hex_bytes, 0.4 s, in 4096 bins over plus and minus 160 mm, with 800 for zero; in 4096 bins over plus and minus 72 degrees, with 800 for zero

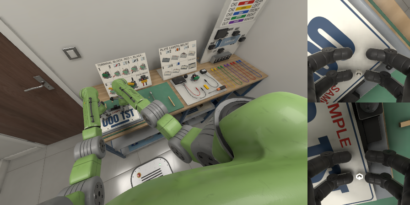R -225 706 435, -8 100 -2, -17 0 99, 17, tips 18 -17 130, 18 16 130, -18 16 130, -18 -16 130. L -378 706 352, -4 100 -7, -91 0 43, 17, tips 18 17 130, 18 -16 131, -18 -16 131, -18 16 131. Base. Camera 761, 0 82 57, 100 0 0

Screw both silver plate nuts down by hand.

7A77517FC8727FE29BDCE8008008008008008008008008008008008007A97537FB87B7F72A6DE8800800800800800800800800800800800800800800800
